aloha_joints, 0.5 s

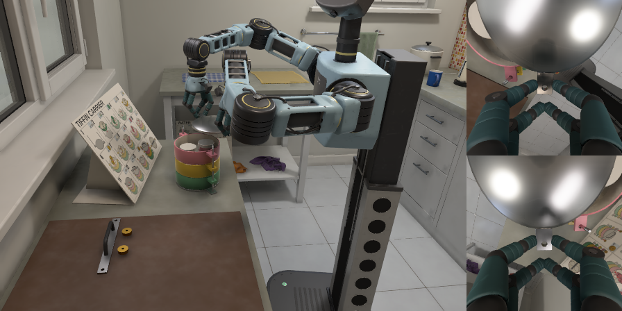R joints 114 26 -110 85 112 -84 17, 514 -105 197, 0 0 -100, 80 60 0, 16, tips 19 -16 130, 19 16 130, -19 5 127, -19 -6 127. L joints 91 33 -78 116 -83 101 -55, 377 69 198, 0 0 -100, -76 -65 0, 17, tips 19 17 131, 19 -16 130, -19 -5 129, -19 6 129. Torso joints 708. Base. Camera 316 1121 636, 5 -90 -44, -100 -7 2
[1.595, 0.580, -1.358, 2.032, -1.453, 1.761, -0.966, 0.15, 0.019, 0.017, 0.131, 0.019, -0.016, 0.130, -0.019, -0.005, 0.129, -0.019, 0.006, 0.129, 1.991, 0.459, -1.920, 1.483, 1.957, -1.460, 0.289, 0.14, 0.019, -0.016, 0.130, 0.019, 0.016, 0.130, -0.019, 0.005, 0.127, -0.019, -0.006, 0.127, 0.708, 0.000, 0.000, 0.000]

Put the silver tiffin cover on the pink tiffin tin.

[1.574, 0.687, -1.361, 1.935, -1.493, 1.766, -1.157, 0.01, 0.019, 0.008, 0.128, 0.018, -0.001, 0.124, -0.019, 0.003, 0.125, -0.019, -0.002, 0.124, 1.891, 0.204, -1.885, 1.097, 1.959, -1.501, 0.171, 0.00, 0.019, -0.001, 0.124, 0.019, -0.009, 0.118, -0.019, -0.008, 0.120, -0.019, 0.008, 0.120, 0.708, 0.000, 0.000, 0.000]
